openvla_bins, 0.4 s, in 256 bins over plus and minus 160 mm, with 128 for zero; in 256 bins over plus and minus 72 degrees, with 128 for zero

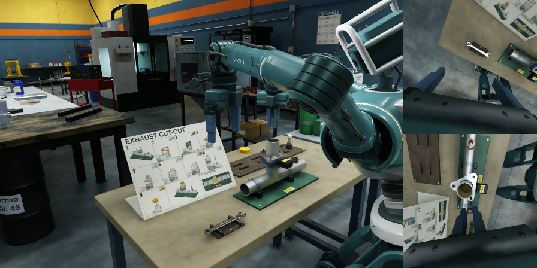R 269 -36 1083, 3 96 28, 85 12 -52, 14. L 63 -4 781, 4 96 28, 60 -25 76, 110. Base. Camera 554, -4 -96 -28

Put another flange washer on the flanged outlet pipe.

126 179 134 128 113 123 28 128 128 128 128 128 128 255 128 128 128
